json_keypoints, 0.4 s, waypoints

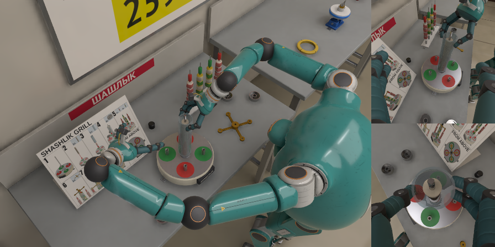R 491 128 297, 44 44 -78, 72 -70 1, 49, tips 0 -33 145, 12 33 146, -12 34 146. L 545 334 407, 6 -88 -47, -100 -7 0, 126, tips 0 75 145, 12 -74 147, -12 -74 147. Base. Camera 91 804 1334, 31 -51 -80, -86 -51 0
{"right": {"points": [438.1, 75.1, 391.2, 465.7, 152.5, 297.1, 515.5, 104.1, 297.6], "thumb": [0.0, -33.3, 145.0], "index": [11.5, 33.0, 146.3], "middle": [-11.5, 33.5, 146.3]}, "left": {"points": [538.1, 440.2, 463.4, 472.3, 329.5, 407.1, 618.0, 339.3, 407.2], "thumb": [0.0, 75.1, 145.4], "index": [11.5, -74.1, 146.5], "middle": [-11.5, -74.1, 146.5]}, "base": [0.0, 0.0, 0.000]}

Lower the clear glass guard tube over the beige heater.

{"right": {"points": [436.5, 74.3, 383.8, 469.6, 147.7, 290.6, 508.9, 109.6, 290.7], "thumb": [0.0, -16.6, 141.1], "index": [11.5, 19.2, 143.5], "middle": [-11.5, 19.7, 143.4]}, "left": {"points": [537.8, 439.6, 463.4, 472.0, 328.9, 407.2, 617.8, 338.7, 407.2]}, "base": [0.4, 0.3, 0.000]}
